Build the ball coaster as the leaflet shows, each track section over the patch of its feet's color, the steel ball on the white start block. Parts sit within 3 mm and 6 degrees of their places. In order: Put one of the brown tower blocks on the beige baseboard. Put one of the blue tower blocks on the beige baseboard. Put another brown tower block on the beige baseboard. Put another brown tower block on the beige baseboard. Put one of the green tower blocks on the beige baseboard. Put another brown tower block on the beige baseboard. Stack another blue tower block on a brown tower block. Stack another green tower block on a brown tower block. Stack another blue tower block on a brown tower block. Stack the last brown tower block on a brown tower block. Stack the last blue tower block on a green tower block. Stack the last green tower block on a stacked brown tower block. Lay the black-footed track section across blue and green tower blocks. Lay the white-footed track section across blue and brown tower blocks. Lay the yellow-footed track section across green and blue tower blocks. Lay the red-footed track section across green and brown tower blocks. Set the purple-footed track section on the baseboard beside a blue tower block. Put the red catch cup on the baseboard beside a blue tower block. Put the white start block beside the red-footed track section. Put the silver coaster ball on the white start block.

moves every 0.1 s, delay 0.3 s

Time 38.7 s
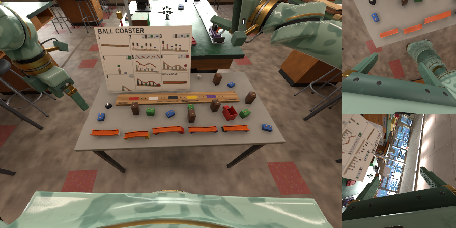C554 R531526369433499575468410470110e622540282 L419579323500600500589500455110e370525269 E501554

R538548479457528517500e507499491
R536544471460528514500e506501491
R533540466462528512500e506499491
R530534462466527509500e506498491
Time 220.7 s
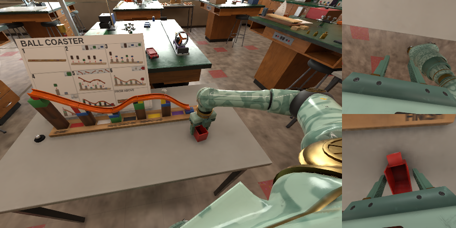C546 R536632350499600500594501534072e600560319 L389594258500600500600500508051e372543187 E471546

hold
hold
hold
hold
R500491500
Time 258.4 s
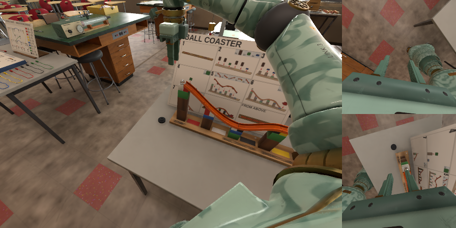C546 R502553373500600499543500591033e561517334 L384563268500600499600500507051e372527199 E471546

hold
hold
hold
hold
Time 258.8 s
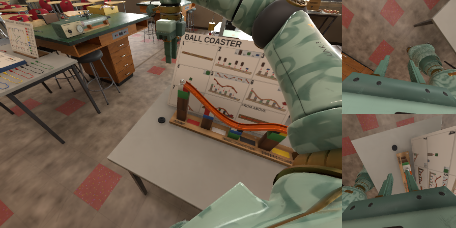C546 R501552373500600500543500591033e558515334 L384563268500600499600500507051e371527199 E471546

hold
hold
hold
hold
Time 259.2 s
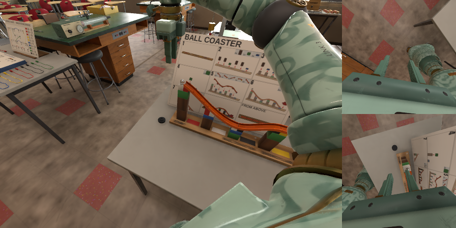C546 R501552373500600500542500591033e558515334 L384563268500600499600500507051e371527199 E471546

done
